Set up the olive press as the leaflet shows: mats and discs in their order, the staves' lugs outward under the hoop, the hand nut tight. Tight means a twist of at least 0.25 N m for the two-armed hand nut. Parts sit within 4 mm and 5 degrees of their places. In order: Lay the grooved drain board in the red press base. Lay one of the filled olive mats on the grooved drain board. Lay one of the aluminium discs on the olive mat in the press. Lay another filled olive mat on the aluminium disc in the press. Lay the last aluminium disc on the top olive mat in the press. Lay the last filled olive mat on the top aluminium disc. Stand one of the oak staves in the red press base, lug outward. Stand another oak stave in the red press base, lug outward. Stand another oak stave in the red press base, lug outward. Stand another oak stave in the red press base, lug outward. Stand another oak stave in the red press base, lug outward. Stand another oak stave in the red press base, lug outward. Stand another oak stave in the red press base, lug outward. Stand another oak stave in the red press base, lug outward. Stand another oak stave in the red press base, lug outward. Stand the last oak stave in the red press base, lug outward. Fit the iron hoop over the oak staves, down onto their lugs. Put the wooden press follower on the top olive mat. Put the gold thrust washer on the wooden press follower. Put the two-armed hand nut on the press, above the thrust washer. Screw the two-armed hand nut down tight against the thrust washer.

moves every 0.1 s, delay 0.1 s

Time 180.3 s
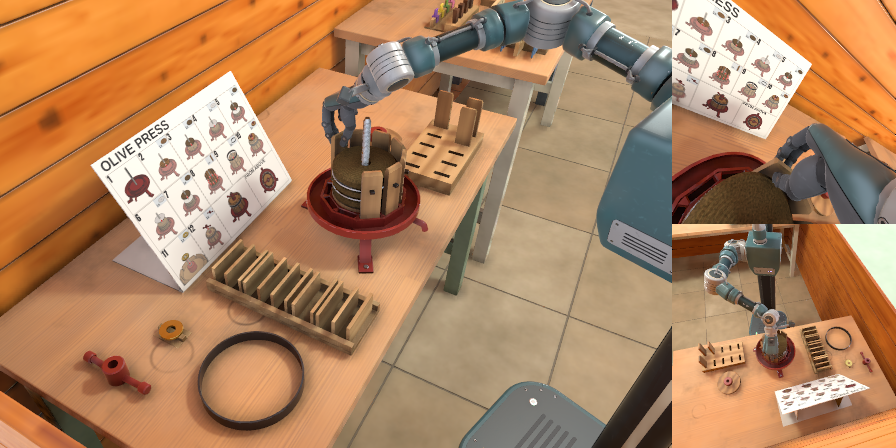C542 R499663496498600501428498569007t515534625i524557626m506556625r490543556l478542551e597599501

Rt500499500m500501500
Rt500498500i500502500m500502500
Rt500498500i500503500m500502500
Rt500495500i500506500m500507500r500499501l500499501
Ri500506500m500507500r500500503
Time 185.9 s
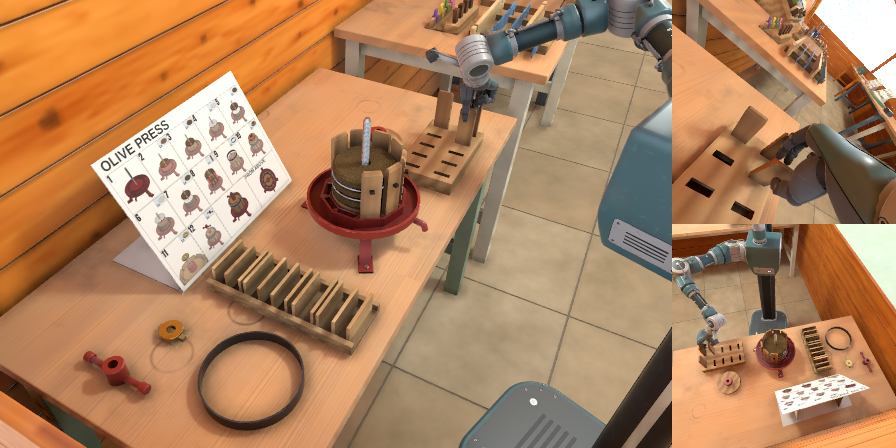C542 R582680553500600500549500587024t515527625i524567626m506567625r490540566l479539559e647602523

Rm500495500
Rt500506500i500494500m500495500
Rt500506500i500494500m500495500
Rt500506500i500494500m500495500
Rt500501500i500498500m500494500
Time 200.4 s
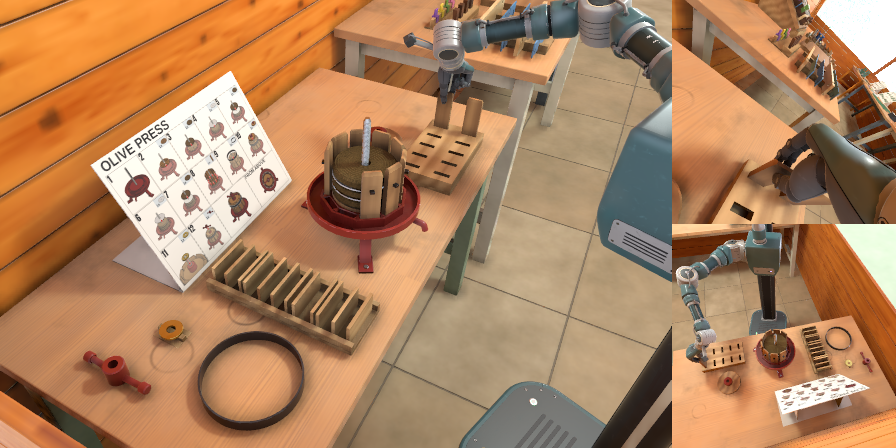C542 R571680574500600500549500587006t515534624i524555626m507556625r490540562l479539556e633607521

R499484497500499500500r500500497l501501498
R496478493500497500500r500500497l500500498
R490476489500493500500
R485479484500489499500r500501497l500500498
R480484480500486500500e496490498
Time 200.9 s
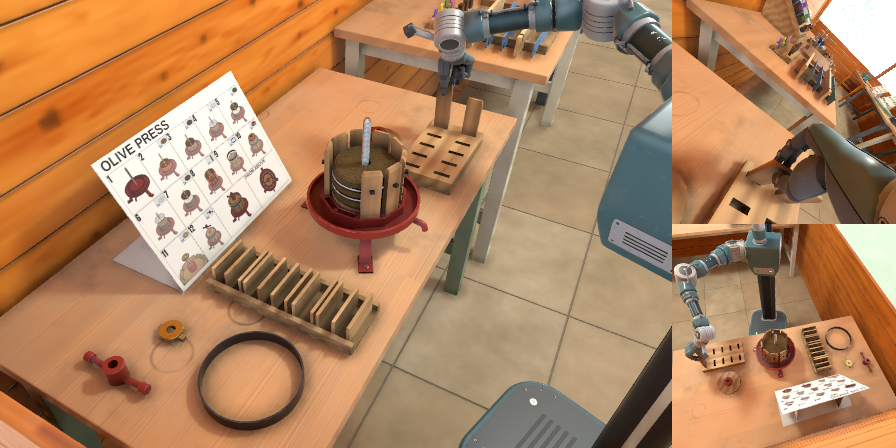C542 R569671571500600500543500590006t515534624i524554626m507556625r490540559l479540553e634602521

R476489477500484500500e494491497
R474491476500483500500r500501499l500501499e493494497
R473493475500483500500e492496497
R473493475500483501500
R474494475500483500500r499501499l500501499
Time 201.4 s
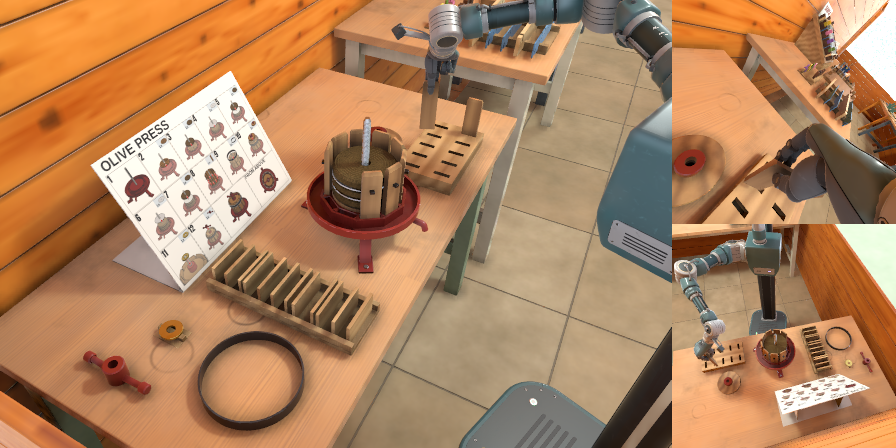C542 R554666559500600500512500599006t515534624i524554626m507556625r490541557l478541552e631598519

R475494475500483500500
R475493474500483500500
R475493474500483501500e492497497
R475493474500483501500e491496496
R475493474500483500500e490498496
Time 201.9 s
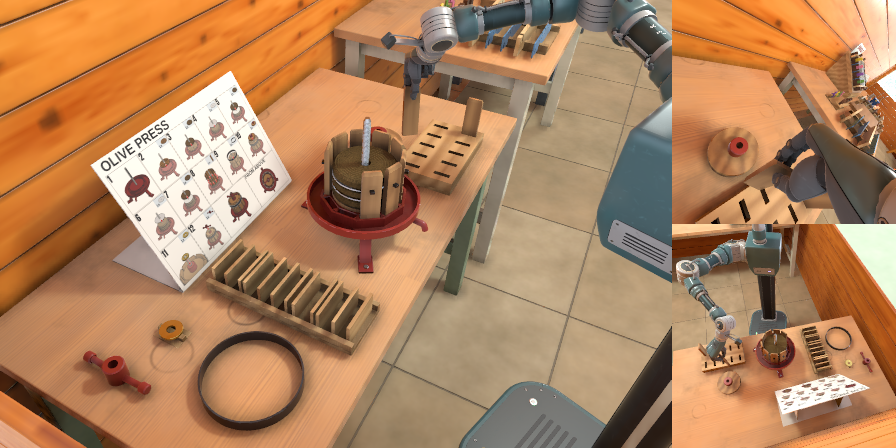C542 R542663547500600500484500599006t515534624i524554626m507556625r490542556l478542551e627596518

R475493475500483500500e490499496
R475493475500483500500e489500496
R475493475499483500500e488499495
R475493474499482500500
R475493475500483501500
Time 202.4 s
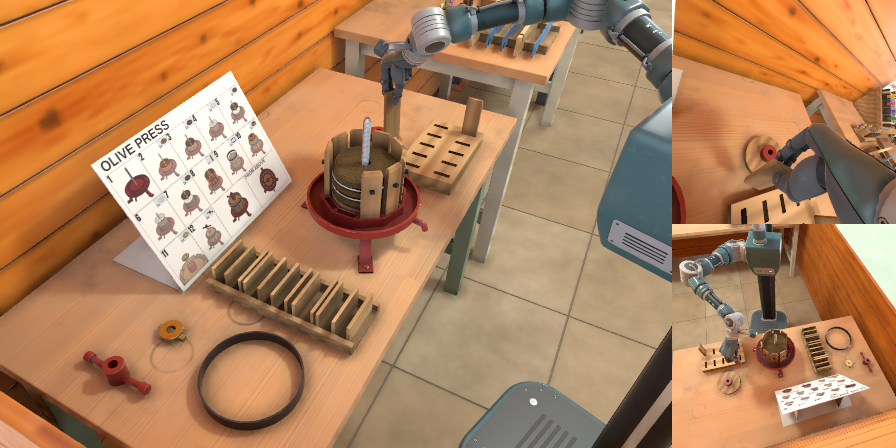C542 R528659535500600500454501589006t515534624i524554626m507556625r490542556l478542551e621595515

R474494475500483501500
R473494475500483500500
R473494475500483500500e484502492
R473494476500483501500e484502492
R474494476500483501500e483504492
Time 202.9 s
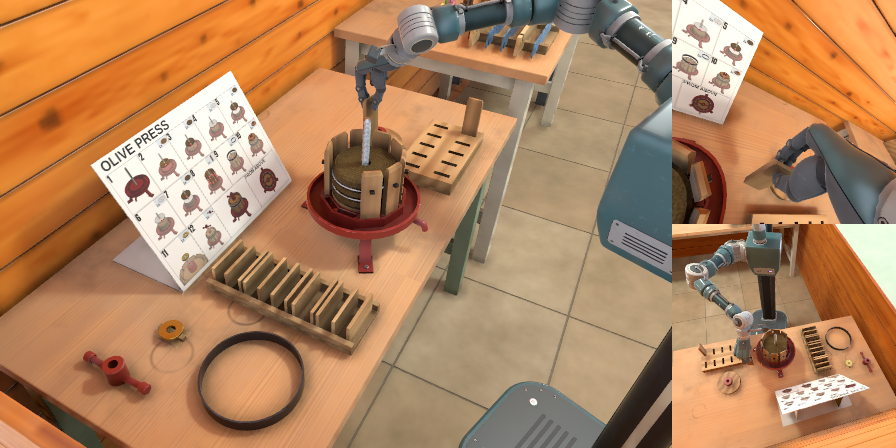C542 R514656523500600500429500571006t515534624i524554626m507556625r490542556l478542551e614596512

R474496475500483500500e482507491
R474496475500483500500e481509490
R474496475500483501500t503516495r500501500e480508489
R475496474500483501500
R477496474500483500500
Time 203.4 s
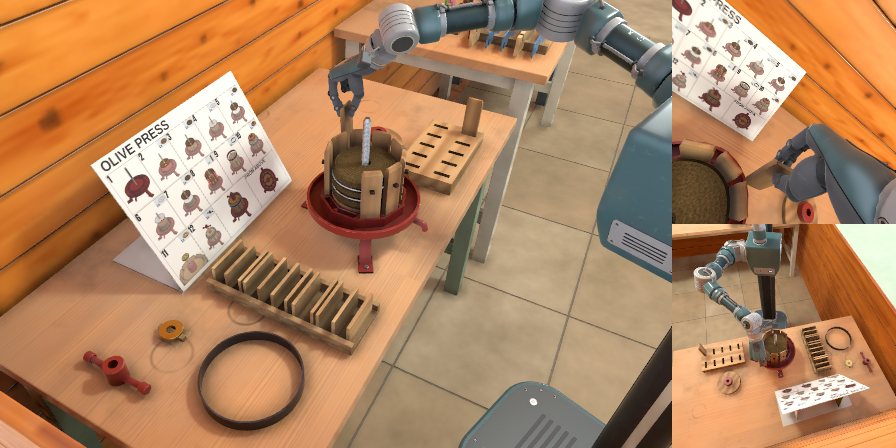C542 R499654510500600500409500542006t515534624i524554626m507556625r490543556l478542551e604599507

R478497473500483500500
R480498472500483501500
R482498471500483501500
R485498471500483500500
R488498470500482500500
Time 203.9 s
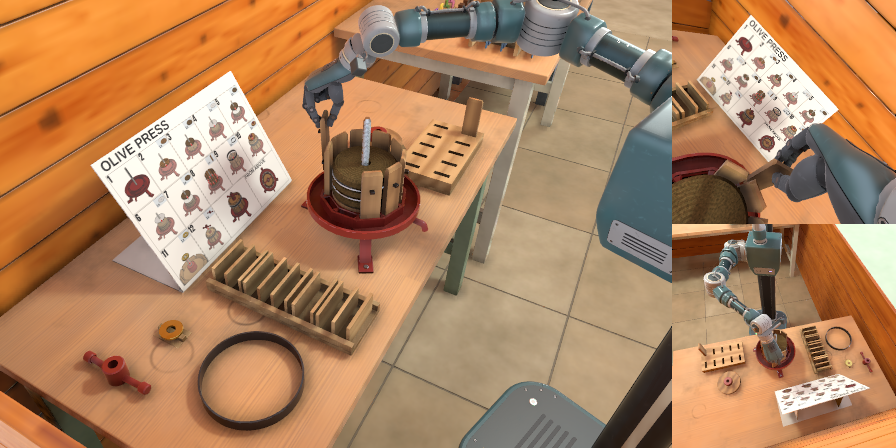C542 R489653497500600500401500516006t515534624i524554626m507556625r490543556l478542551e595604500

R491499470500482500500e488506488
R495499470500483500500
R498499470500483501500
R502500470499483501500
R506501471499483500500
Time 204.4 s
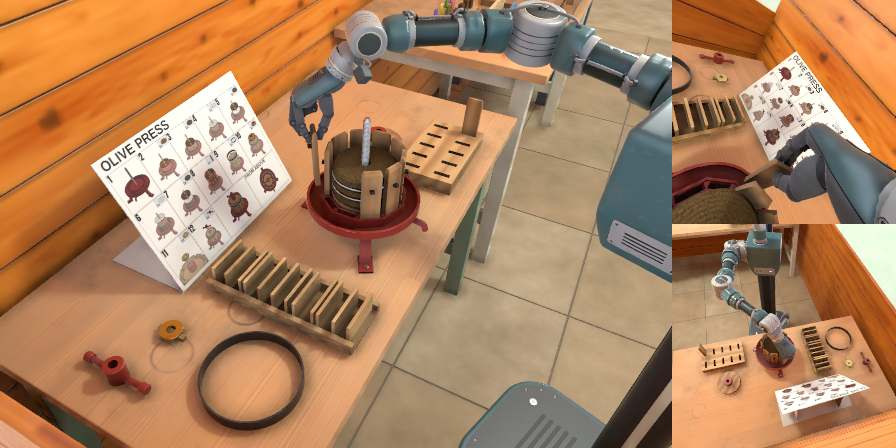C542 R485653481499600500402499481006t515534624i524554626m507556625r490543556l478542551e591607496

R508502475500484500500
R510502478500486500500
R509502484500489500500
R507502489500492500500
R504501494500495500500
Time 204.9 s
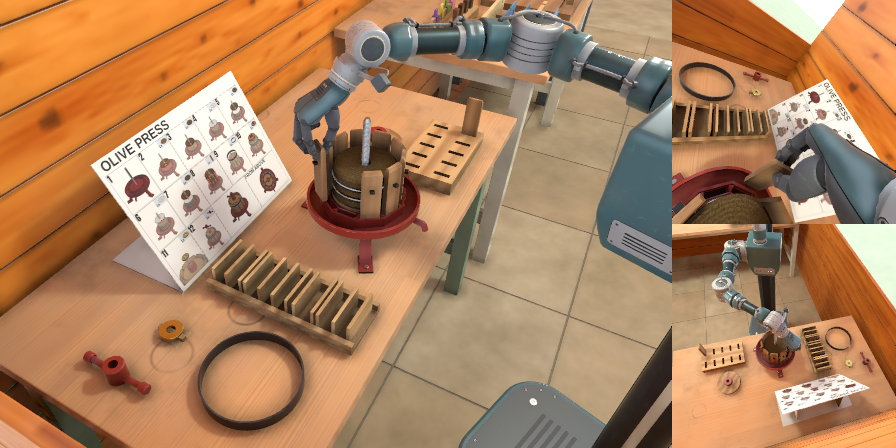C542 R489654471499600500408500460006t515534624i524554626m507556625r490543556l478542551e591611497

hold
hold
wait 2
R501500498
R502500498t503516495i497490496
R502500499
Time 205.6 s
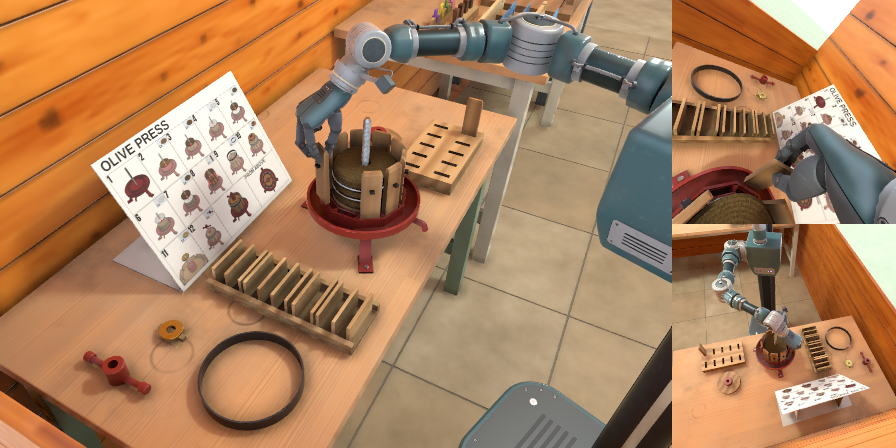C542 R490655470500600500410500457006t515534624i524554626m507556625r490543556l478542551e591611497

hold
hold
hold
R503500501499501500500
R506501503498502500500
R510503507497503501500e510501511
